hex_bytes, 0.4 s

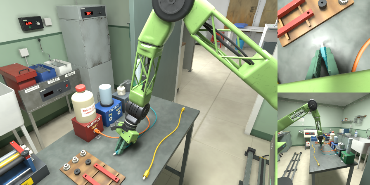R -113 657 582, -41 85 -32, -62 0 79, 17. Base. Camera 662, -1 49 87, 100 2 0

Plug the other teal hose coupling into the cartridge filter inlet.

8AB8BA5F174980195AFFF800800800
